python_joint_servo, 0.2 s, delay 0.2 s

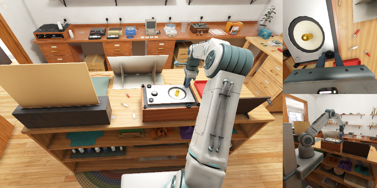R joints 25 43 14 76 -11 61 -94, 648 -174 169, 1 0 -100, 100 -10 1, 28. Torso joints 602. Base. Head -3 45. Camera 4 146 736, 71 -4 -71, -5 -100 0
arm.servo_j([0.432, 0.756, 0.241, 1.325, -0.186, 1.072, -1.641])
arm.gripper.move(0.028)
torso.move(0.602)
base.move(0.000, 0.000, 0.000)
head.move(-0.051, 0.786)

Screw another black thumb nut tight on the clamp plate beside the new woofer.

arm.servo_j([0.297, 0.748, 0.018, 1.321, -0.010, 1.065, -0.768])
arm.gripper.move(0.000)
